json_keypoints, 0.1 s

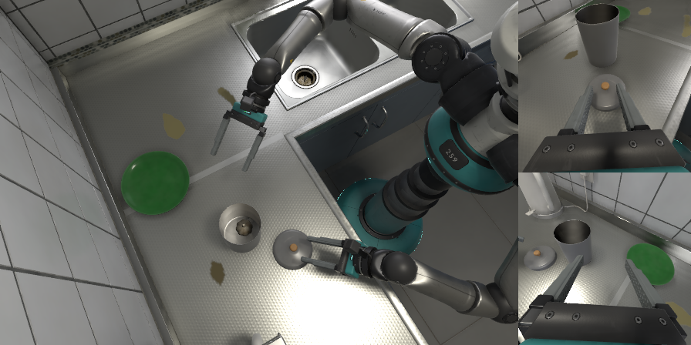R 499 -276 979, 70 44 -57, 54 -84 1, 80. L 425 8 885, 54 -60 -59, -74 -67 0, 44. Camera 612 78 1831, -17 -31 -93, -88 48 0
{"right": {"points": [415.2, -328.8, 1046.7, 472.0, -233.9, 978.5, 525.8, -318.1, 979.2]}, "left": {"points": [360.7, 80.2, 956.4, 401.3, -13.1, 885.1, 448.8, 29.8, 884.9]}}

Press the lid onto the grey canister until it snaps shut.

{"right": {"points": [415.6, -328.8, 1046.8, 472.4, -233.8, 978.5, 526.2, -318.1, 979.3]}, "left": {"points": [363.8, 77.4, 950.4, 404.3, -15.9, 879.1, 451.9, 26.9, 878.9]}}
